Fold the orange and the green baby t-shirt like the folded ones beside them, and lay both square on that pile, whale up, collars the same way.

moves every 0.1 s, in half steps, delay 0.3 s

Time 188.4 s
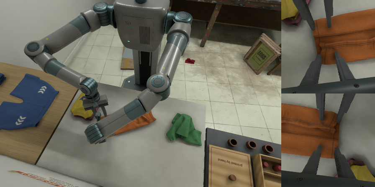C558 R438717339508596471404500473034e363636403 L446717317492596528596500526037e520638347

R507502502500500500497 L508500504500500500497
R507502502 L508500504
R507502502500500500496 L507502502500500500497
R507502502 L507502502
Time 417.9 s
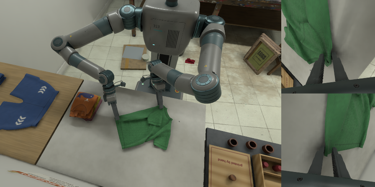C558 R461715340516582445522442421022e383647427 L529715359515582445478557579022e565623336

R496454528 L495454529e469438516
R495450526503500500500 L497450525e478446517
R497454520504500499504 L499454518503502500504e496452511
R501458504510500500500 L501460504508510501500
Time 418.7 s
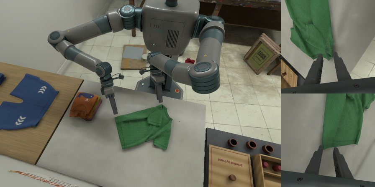C558 R459703345516583447522445420030e381639430 L528703364513583446481555581030e564608338

R510470457522496499500 L500470454520520503500
R512472453520496497500 L501474452520522503500
R514478452519498498500 L501480449520522503500
R513484455519498498500e536480438 L500486447520520503500
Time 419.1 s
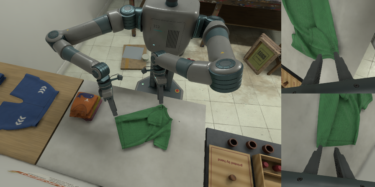C558 R461697340517589458522455414034e385633421 L527697359506589456491545589034e582602335

R514490456519498498503 L502492446517520502503
R513494455517498499500 L500494444517518502500
R513498455517498499500 L501498442515518503503e564510502
R515498453514498499500 L501498439515518503500
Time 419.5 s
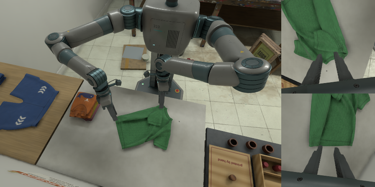C558 R463694331519593470523466409034e390630411 L527694349500594466502534594034e599601334

R515496453514498499500 L502498436515518503500
R516496452514498499500 L501498432516518501500
R517496449516498498503 L500498427516518501500
R517498447516500498500 L499498423514518502503
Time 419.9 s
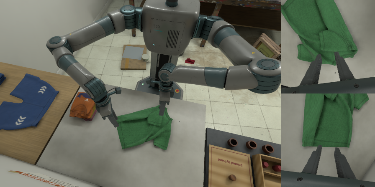C558 R465694323521596480524475406037e398629401 L527694339496597476512524596038e609603335

R517500447514500499500 L499498420515516503500
R517498449514498499500 L501498422514516502500
R516498452513498500500 L502498423514516502500
R516496455513498500500 L501498429511514502500
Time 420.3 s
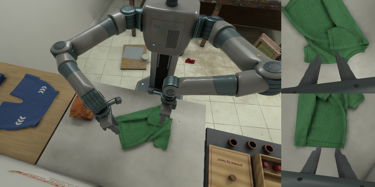C558 R467694313522597490525485404040e407629390 L527694325493599487522515596041e614607334

R514498459510500500500 L500498434510512503500
R513498465510500500500 L501496442508510501500e481516495
R511498469507500500500 L501498449508510501500e475514494
R511498474507498500500 L499498456506508501500
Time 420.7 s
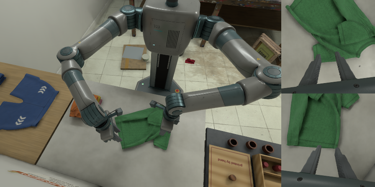C558 R470694305523597499526493404040e418629381 L527694312491600496531506595041e614611334

R509498478 L499498463504508502500
R507498482504500499500 L499498473
R504498489503500500500 L500498480503504500500
R504498495 L500498490
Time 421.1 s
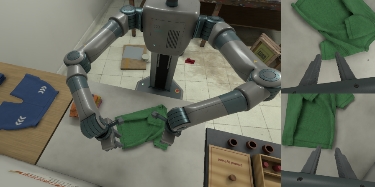C558 R472694299523597505527498404040e427629375 L527694302490600502536501593041e611613333

hold
hold
hold
hold
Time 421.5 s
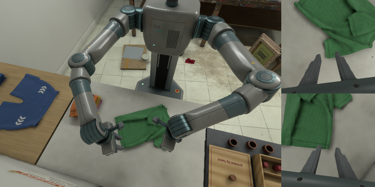C558 R473694296523597506527500404040e430629374 L527694299490599504539500592041e610614333

hold
hold
R498498504 L500498503
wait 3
R502506503 L501506502499500498500
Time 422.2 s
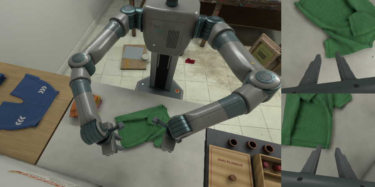C558 R473694296523597506527500404040e430629374 L527694299490599504539500592041e610614333

R504514502 L503518500500500497497
R507530500502500499500 L506536498501500494500
R507540500500500497496 L506550495500502493500
R509550498500500497500 L508556494500502490500
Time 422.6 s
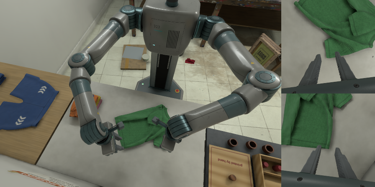C558 R473695296523597506527500404040e430629374 L527695299491600504539500592039e609615332

R507552500500500497494 L508558494500502490496
R507550500500500497500 L506554498500502490500
R504548502500500497500 L504552499500502490500
R502544503 L503548500
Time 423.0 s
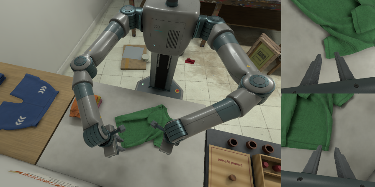C558 R474703296525597507527500404033e432634373 L528705297496600505540497592034e606619332

R501542502 L503542500500500493500
R501540502 L501534502
R501534502 L501530502
R501526502 L501520502
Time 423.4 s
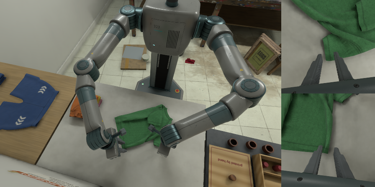C558 R475711296526596507527500404033e433639373 L529713297501600505540495591034e602624331

R502518503 L501514502
hold
hold
hold
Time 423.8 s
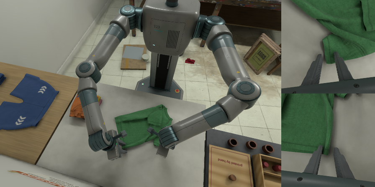C558 R475717295526596507527500404033e434642373 L529718297502600505540495592034e600627331

R500500503
R500500503500500500495 L501500502500500500495
R499500506 L501500504
R499500506500500500494 L502500506498500501496
R499500506 L503500508
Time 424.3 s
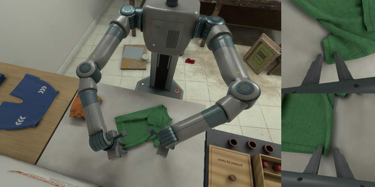C558 R475717295526596507527500404033e434642373 L529718297502600505540495592034e600627331

R499498506499500498496 L503500508500500500496
R499498508 L503500508
R498500507500500500496 L503500508500500500496
R498500507 L503500508
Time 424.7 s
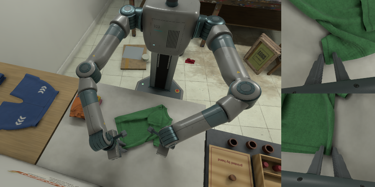C558 R475717296526596507527500404024e434642373 L529718297502600504540495592025e601627331

R499500506500500500496 L503500508500500500496
R500500507 L503500508
R499500508500500500494 L503500508500500500493
R499500508500500500494 L506500511500500500493
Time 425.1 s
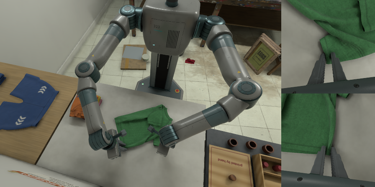C558 R474717297526596507527500404012e433642374 L529718298502600504540495591014e602627331

R499500508 L504502509
hold
hold
R500500503 L501500504
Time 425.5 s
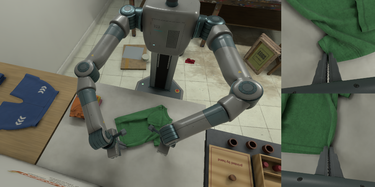C558 R474717298526596507527500404003e431643374 L530718299502600504540495592005e603626331

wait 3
R500498503
L500498503
R500496503 L500494503497498500500
R500494503497500500500 L500490503497496500500
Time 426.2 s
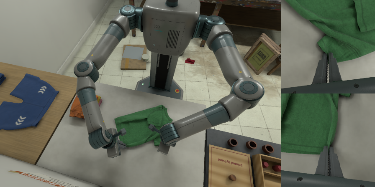C558 R474717298526596507527500404003e431643374 L530718300502600505540495591005e603626331

R500492503 L501486504496494501500
R500490503496500498500 L499482506496494501500
R502488503 L498480507494494499500
R501488504496500498500 L499478508494492499500e498480501
R501486504494500499500 L498474511494492499500
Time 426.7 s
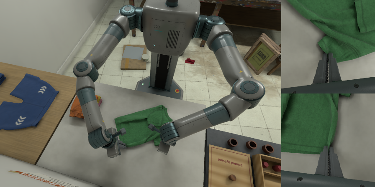C558 R474717298527596506527499404003e429642375 L530717300502600503538497592004e604625331

R498486504494500499500 L498470514494490499500
R499482506492500496500 L497468515492486496500
R500482507491500494500 L497468520490480493500
R497482510487500492500 L494464525488476491500
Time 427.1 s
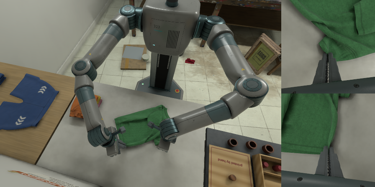C558 R474715298528596504527496404003e428642376 L530714301502600500534499594004e604622331

R498482514486500491500 L491462532487472490500
R495480516484500489500 L491464537486472488500
R497480520484500489500e452502536 L490466540484472489500
R496484521483498488500 L490472540483470488500
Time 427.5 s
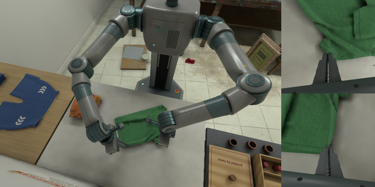C558 R474712299530595498527489404003e420641381 L529708305507600494522505597004e602614332

R496486521483498488500 L490476540482468489500
R496490521483498488500 L490480543480468490500
R494490522482498489500 L488482544477466490500
R495492524480498487500 L490486546476466491500
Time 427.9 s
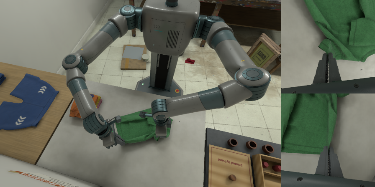C558 R473709302537592488526478406003e411642388 L527702311515598486505513599004e596608333

R497490525480498487500 L490488546476466491500
R497494525480496487500 L490492546476468491500e431482512
R497496525482496489500 L490496546474468492500e428486514
R494500525482496489500 L489502548474470495500e428492514
